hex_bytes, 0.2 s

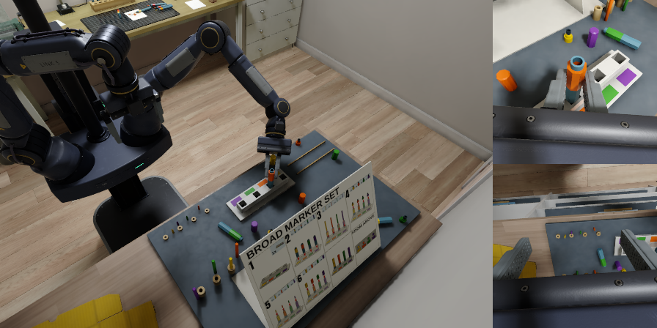R -271 539 544, 0 100 0, 77 0 63, 110. L 95 776 569, -10 50 -86, -99 0 12, 19. Base. Camera 1726, 1 78 62, 100 -2 0

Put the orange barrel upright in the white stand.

8008008008008008000007D680181E800800800D91800800800
